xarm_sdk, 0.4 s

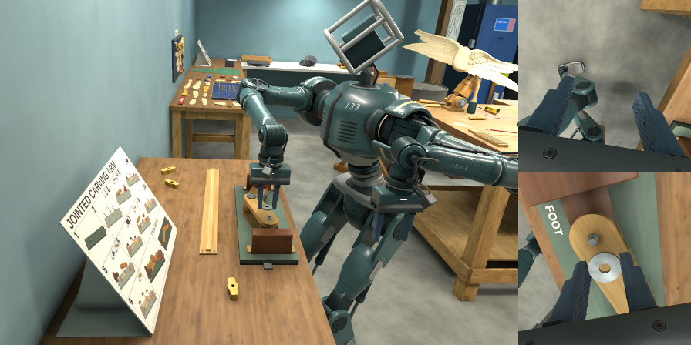R 429 107 119, 0 0 -100, 92 -39 0, 30. L 272 420 157, 0 0 -100, 94 -34 0, 60. Base. Camera 957 973 631, -46 -80 -38, -88 47 6
right.set_servo_cartesian([429.4, 106.8, 118.5, 180.0, -0.1, 66.8])
right.set_gripper_position(236)
left.set_servo_cartesian([271.7, 420.3, 157.1, -180.0, 0.0, 69.8])
left.set_gripper_position(464)
base.move(0.0, 0.0, 0.0)

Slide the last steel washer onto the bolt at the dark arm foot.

right.set_servo_cartesian([431.7, 126.9, 114.0, 180.0, 0.0, 66.8])
right.set_gripper_position(7)
left.set_servo_cartesian([271.7, 420.3, 157.1, -180.0, 0.0, 69.9])
